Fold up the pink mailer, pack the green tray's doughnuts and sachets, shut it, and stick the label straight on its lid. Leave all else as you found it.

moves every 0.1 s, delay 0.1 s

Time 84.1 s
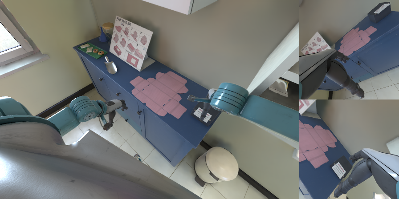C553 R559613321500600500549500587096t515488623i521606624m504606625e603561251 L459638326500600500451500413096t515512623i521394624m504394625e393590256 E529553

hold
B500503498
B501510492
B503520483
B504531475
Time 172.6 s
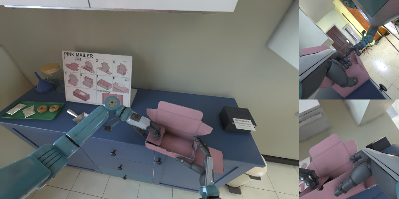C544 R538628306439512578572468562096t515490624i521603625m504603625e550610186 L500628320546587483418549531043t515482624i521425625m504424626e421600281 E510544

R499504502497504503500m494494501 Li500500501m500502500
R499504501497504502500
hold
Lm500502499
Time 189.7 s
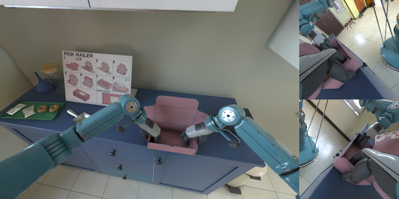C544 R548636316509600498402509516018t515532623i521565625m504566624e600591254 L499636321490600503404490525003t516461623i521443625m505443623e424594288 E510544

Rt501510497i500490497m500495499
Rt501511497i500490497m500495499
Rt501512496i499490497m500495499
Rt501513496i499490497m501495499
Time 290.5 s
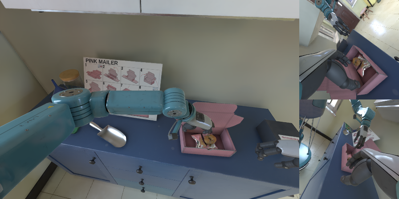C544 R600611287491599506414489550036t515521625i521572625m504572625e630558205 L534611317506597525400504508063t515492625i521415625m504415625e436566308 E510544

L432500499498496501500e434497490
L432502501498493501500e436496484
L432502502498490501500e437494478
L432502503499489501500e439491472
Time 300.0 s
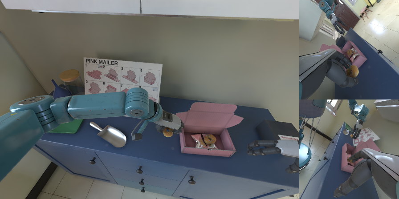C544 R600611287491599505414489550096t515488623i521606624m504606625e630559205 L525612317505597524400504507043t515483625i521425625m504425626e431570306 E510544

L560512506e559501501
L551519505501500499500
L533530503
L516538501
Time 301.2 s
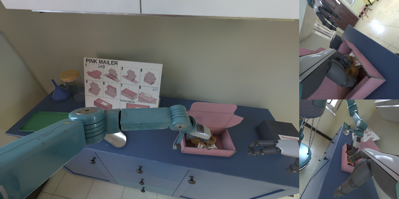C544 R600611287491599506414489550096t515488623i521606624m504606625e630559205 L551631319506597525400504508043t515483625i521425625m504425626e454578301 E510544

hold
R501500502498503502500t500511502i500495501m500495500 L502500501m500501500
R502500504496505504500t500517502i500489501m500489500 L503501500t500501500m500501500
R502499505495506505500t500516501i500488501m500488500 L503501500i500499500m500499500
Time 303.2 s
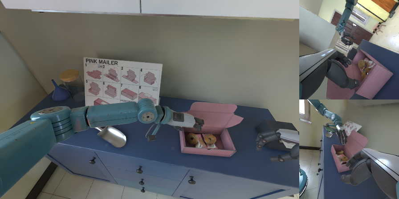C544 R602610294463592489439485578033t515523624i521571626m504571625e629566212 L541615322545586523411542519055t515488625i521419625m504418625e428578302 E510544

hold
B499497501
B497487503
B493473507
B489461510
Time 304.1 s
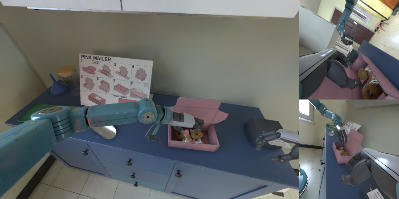C544 R602610294463592489439485578034t515523624i521571626m504572625e632566211 L541615322545586523411542519055t515488625i521419625m504418625e431578300 E510544

B487449513
L499500501 B489458511
B492469509
B495483505
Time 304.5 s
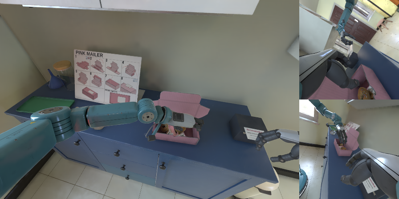C544 R602610294463592489439484577034t515523624i521571626m504572625e629566212 L541615322545586523411541519055t515488625i521419625m504418625e429578301 E510544

hold
hold
hold
hold
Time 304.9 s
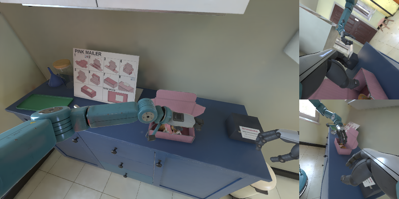C544 R602610294463592489439485578034t515523624i521571626m504572625e629566212 L541615322545586523411542519055t515488625i521419625m504418625e429578302 E510544

hold
hold
hold
L499503503t500496500i500504500m500504500
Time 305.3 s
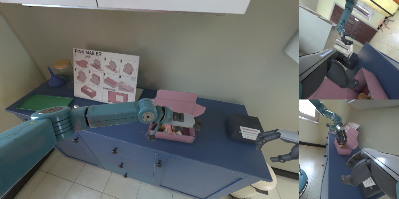C544 R602610294463592489439485578034t515523624i521571626m504572625e629566212 L541615322545586523411542519055t515488625i521419625m504418625e429578302 E510544

R497501503 L498506506500499500500t500490500i500510500m500510500
R483503517498503503500 L498507508t500488500i500512500m500512500
R468505532495506506500 L498508508t500489500i500512500m500512500
R460506541494508506500 L500507506t500494500i500505500m500505500
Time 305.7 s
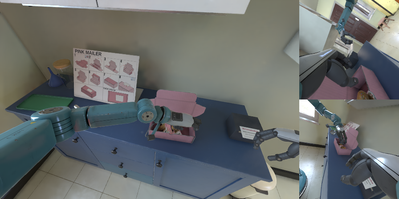C544 R597611299460591488441484580034t515523624i521571626m504572625e626572218 L540617325545586523411542518035t515479625i521429625m504429625e429578302 E510544

R458507542495508506500 L503507504t500496500i500504500m500504500
R458507541495508507500 L506506500t501497499i500503500m500501500
R460506541495508507500 L508506499t502485495i500511497m500506498
R466504542494509508500 L509505499t500495499i500503499m500501500
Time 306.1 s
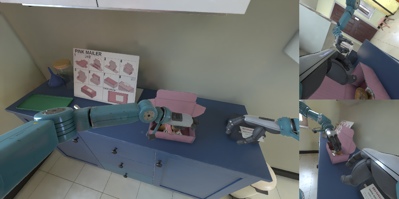C544 R579614316450585486452487587034t515523624i521571626m504572625e618582234 L542620326545586523411542518023t515472624i521435625m504434625e431579302 E510544

R474501543493511509500 L509506498t501488497i500507498m500504499
R491495547490515512500 L505508499t499506502i500494502m500498501
R506490551488518514500 L502510500
R504492554489516513500 L500510500
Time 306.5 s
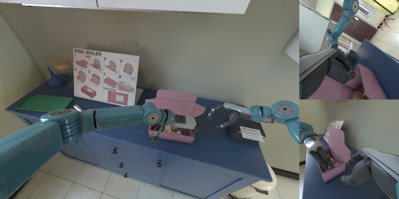C544 R571612338432572486474494596034t515523624i521571626m504572625e609584251 L545624325545586523411542518017t515468623i521436625m504436625e434581301 E510544

R493497552492512510500 L500509500t500504501
R479500535496507505500 L499510500
R473501515 L499512500
R482502497500503500500 Li500504499
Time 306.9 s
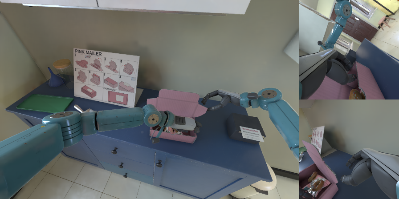C544 R566611353424564488485500599034t515523624i521571626m504572625e599581264 L545625325547585523412543518024t515472624i521430626m504435625e435582300 E510544

R493502486500506500500e515512475 Li501507498
R499501480500510500500 Li501509498
R497500478500513500500t500499500 Li501511498
R493500481500514500500 Li501511498
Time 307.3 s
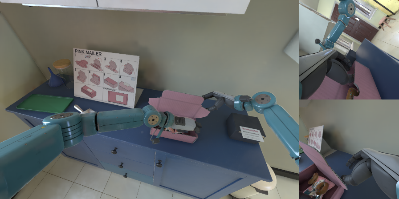C544 R562611348424565497496500600033t515524624i521571626m504572625e606586252 L546625325547585523412544518025t515472624i521429626m504435625e434582300 E510544

R488500484500514500500 Li501512498
R485501488500511501500t500495501
R484501493500508501500t501493502 Li500509499
R483500498t502492502
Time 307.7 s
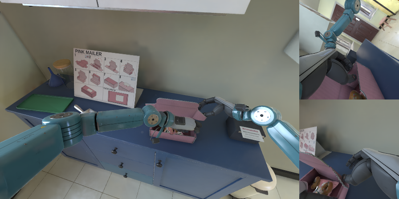C544 R557611342424565511514500599029t514528623i521571626m504572625e610589243 L546624325548585523412544518022t515472624i522435625m504435625e434582301 E510544

R483500501t502490502 L498513501
R490501502t502490501 Li500504500
Li500502500
Rt501491501
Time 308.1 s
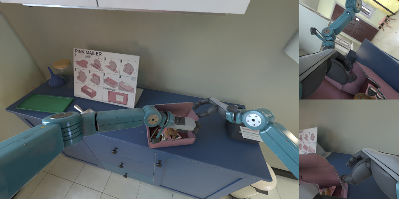C544 R552610343425564513517500599032t515524624i521571626m504572625e608590244 L546625325547585523412544518020t515472624i521439624m504435625e435582301 E510544

R499501501 Li500501501
Rt501492501 Li500500501
R498501501t501501500i500495500m500496500 Li500499501
R495501501t500505500i500494500m500495500
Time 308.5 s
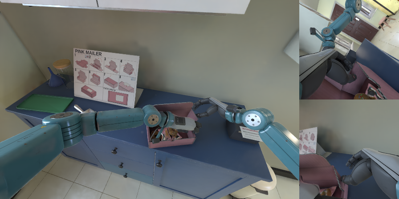C544 R552610343425564513517500599034t515522625i521571626m504571625e608590244 L545625325547585523412544518020t515472624i521438625m504435625e435582301 E510544

R492502502t500505500i500494500m500495500 Li501499501
R491502503t500504500i500494500m500495500 Li501498501
R491502504t501503500i500494500m500495500
R492502505t501502501i500494500m500495500 Li501498501
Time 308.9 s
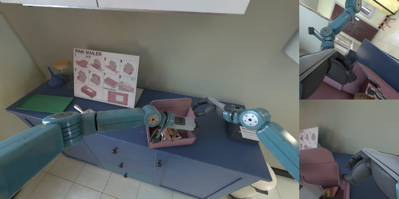C544 R549610343424564513517500599019t514530624i521563626m504565625e606591245 L545625326547585523412543518022t515472624i521436625m504435625e434582301 E510544

R494501505t501503501i500494500m500495500
R496500504t501504500i500494500m500495500 Li499500500
R497500504t500505500i500493500m500495500
R498500504t500505500i500493500m500494500
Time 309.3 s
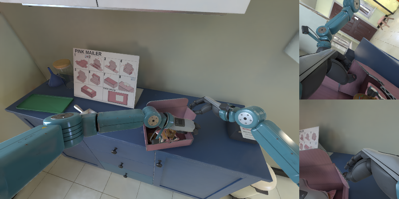C544 R546611345424564512516500599007t515535624i521555626m504558626e604591247 L545627325545586523411542518022t515472624i521435626m504435625e435582300 E510544

R499500503t500505500m500494500
R500501502t500505500m500494500
Rt500505500
Rt501506498i500498499m500498499
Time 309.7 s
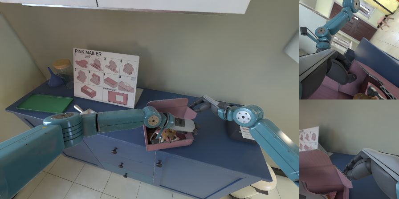C544 R546611346424564512516500599000t515539625i521550625m504551626e604591248 L545627325545586523411542518022t515472624i521435626m504435625e435582300 E510544

Rt501504498
Ri500499499
Rt501505499i500499500m500499500
hold
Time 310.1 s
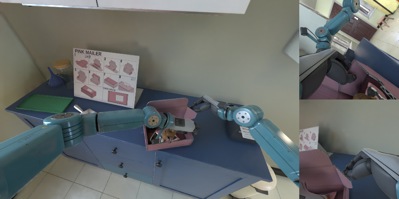C544 R546611346424564512516500599000t514539624i521548625m504550625e604591248 L545627325545586523411542518022t515472624i521435626m504435625e435582300 E510544

hold
hold
Rt500503499i500499499
hold
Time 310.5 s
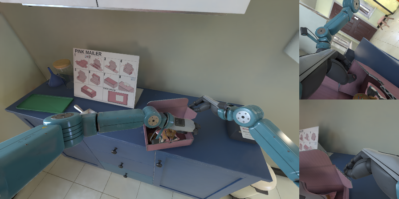C544 R546611346424564512516500599000t515540625i521550626m504550625e604591248 L545627325545586523411542518022t515472624i521435626m504435625e435582300 E510544

hold
Rt501503499i500501500
Rt501503499
hold
hold
Ri500501500
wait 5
R501500499t501502499i500504501m500502500
R501500498t500494500i501512502m500510501
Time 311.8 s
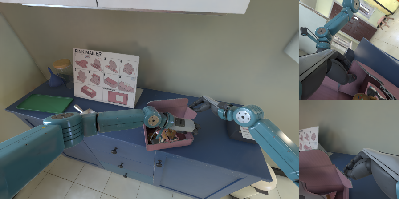C544 R546611346425564512516500599000t514539625i521549625m504550625e604591248 L545627325545586523411542518022t515472624i521435626m504435625e435582300 E510544

R502500496t500485500i501519502m500515500
R503500496t500483500i501522500m500518500
R504500496t501487499i500513498m500513500
R505500496t501492499i500508498
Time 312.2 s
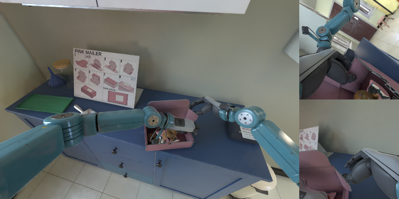C544 R547611344425564513516500599030t514524624i522569626m504568625e605591246 L545627325545586523411542518022t515472624i521435626m504435625e435582300 E510544

R507500495t501495499
R509500496t500499500i499501500
R511500497t500501501
R513500498t500502501
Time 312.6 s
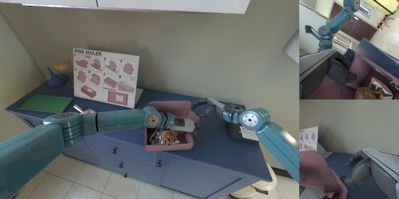C544 R551611342424564513516500599036t515520624i521571625m504571625e607590244 L545627325545586523411542518022t515472624i521435626m504435625e435582300 E510544

R518500498
R520500498
R514500499t500501500
R505500500
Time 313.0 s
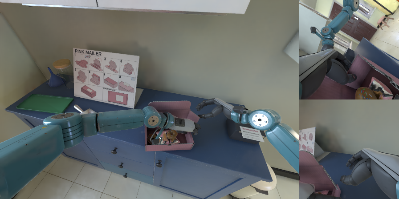C544 R558611342424564513516500599034t515522625i521571625m504571625e610588242 L545627325545586523411542518022t515472624i521435626m504435625e435582300 E510544

R501500500
hold
R501500500 L500500499500499501500
R505500502501497500500 L499501495499497507500
R511500504502494499500 L499501491499494513500e505494504
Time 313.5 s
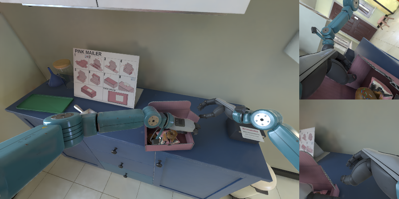C544 R559611342424564512516500599034t515522625i521571625m504571625e610588242 L545627325543587523410540517022t515472624i521435626m504435625e435582301 E510544

R514500505503493499500 L501501489499491515500e511500501
R515500505503493500500 L503502487499490515500
R514500505502492500500 L503503486499490516500
R513499505502493499500 L503503487499492515500
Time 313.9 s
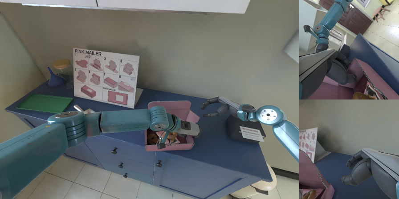C544 R565611344424564506504496600034t515522625i521571625m504571625e610587245 L544629319517595526401516504022t515472624i521435626m504435625e441582300 E510544

R508499503502496499500 L502501492499495509500
hold
R500500500
L500500500500500500500
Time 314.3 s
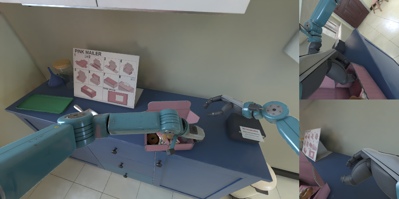C544 R567610344424565504500494600034t515522625i521571625m504571625e609586247 L544629317508596526400509499022t515472624i521435626m504435625e445582300 E510544

hold
Lt500497500i500505499m500502500
Lt500495500i500507499m500505500
hold
Lt500496500i500504500m500505500
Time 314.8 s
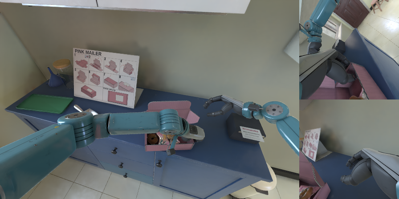C544 R567610344424565504500494600034t515522625i521571625m504571625e609586247 L544629317508596526400509499013t515468624i521441625m504439625e445582300 E510544

Lt500496500i500504500m500505500
Lt500496500i500504500m500505500
Li500501500m500505500
Lt500498500i500501500m500501500
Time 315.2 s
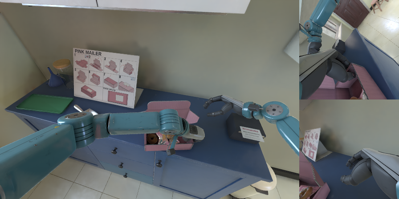C544 R567610344424565504500494600034t515522625i521571625m504571625e609586247 L544629317508596526400509499008t515466625i521443626m504443626e445582300 E510544

Lt501487496i500508497m500503498
Lt502475490i499516494m501507496
Lt504468484i499520490m501510494
Lt503470485
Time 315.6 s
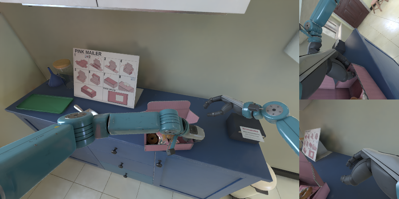C544 R567610344424565504500494600034t515522625i521571625m504571625e609586246 L544629317508596526400508499004t515463624i520444625m504444625e445582300 E510544

Lt504470486i500521490m500511495
hold
L500500501
L501500502500502500500
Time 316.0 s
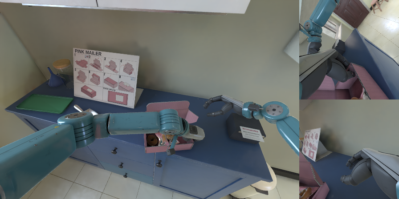C544 R567610344424565504500494600034t515522625i521571625m504571625e609586246 L544629317508596526400508499003t515463624i520444625m504444625e445582300 E510544

L503499504500504500500
L504500506500506500500
L505500508500507500500
L505500509500508500500
